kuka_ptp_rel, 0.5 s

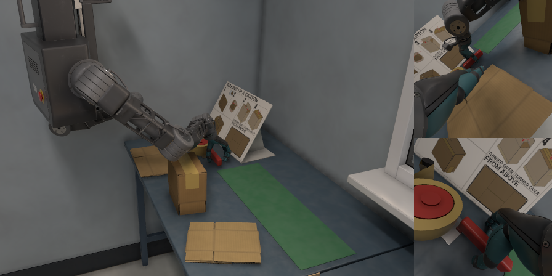R joints 43 18 -63 72 21 -63 53, 613 -75 817, -10 0 -100, 100 -1 -10, 67, tips 16 12 124, 17 107 122, 4 79 124, -12 82 121. L joints -4 16 -34 126 6 -84 12, 368 59 889, -11 5 -99, -88 46 12, 30, tips 55 -104 75, 27 -144 97, 5 -153 101, -17 -142 101. Torso joints 428. Base. Camera -321 -1403 1652, 50 76 -41, 84 -55 1

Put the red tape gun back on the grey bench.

R: PTP_REL {A1 -1.41, A2 1.48, A3 -0.42, A4 2.89, A5 -5.71, A6 2.29, A7 3.76}
R: GRIP(51.9)
R: SET_thumb({thumb_x -0.9, thumb_y 0.2, thumb_z 1.1})
R: SET_index({index_x 3.3, index_y -23.5, index_z 1.9})
L: PTP_REL {A1 0.06, A2 -0.01, A3 0.03, A4 -0.07, A5 0.03, A6 0.04, A7 -0.03}
L: GRIP(29.6)
